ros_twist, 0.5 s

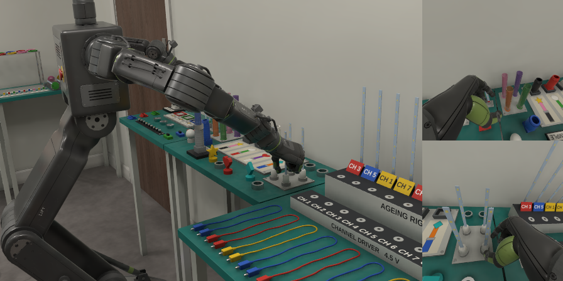R 502 -322 813, 14 44 -89, 95 -30 0, 19, tips 15 23 124, 15 70 125, 7 43 74, -10 40 66, -21 39 60. L 461 319 945, 15 -48 -86, -95 -30 0, 21, tips 15 -21 124, 15 -72 125, 6 -43 74, -9 -40 66, -21 -39 60. Base. Camera -183 -1518 1352, 34 89 -31, 93 -37 -6

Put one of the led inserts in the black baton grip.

right_twist: {linear: {x: -0.001, y: 0.003, z: 0.001}, angular: {x: 0.00, y: 0.00, z: 0.00}}
right_gripper: {position: 0.019}
right_thumb: {thumb_x: 0.000, thumb_y: 0.000, thumb_z: 0.000}
right_index: {index_x: 0.000, index_y: 0.000, index_z: 0.000}
right_middle: {middle_x: 0.000, middle_y: 0.000, middle_z: 0.000}
right_ring: {ring_x: 0.000, ring_y: 0.000, ring_z: 0.000}
right_little: {little_x: 0.000, little_y: 0.000, little_z: 0.000}
left_twist: {linear: {x: 0.000, y: 0.000, z: 0.000}, angular: {x: 0.00, y: 0.00, z: 0.00}}
left_gripper: {position: 0.021}
left_thumb: {thumb_x: 0.000, thumb_y: 0.000, thumb_z: 0.000}
left_index: {index_x: 0.000, index_y: 0.000, index_z: 0.000}
left_middle: {middle_x: 0.000, middle_y: 0.000, middle_z: 0.000}
left_ring: {ring_x: 0.000, ring_y: 0.000, ring_z: 0.000}
left_little: {little_x: 0.000, little_y: 0.000, little_z: 0.000}
cmd_vel: {linear: {x: 0.000, y: 0.000}, angular: {z: 0.000}}
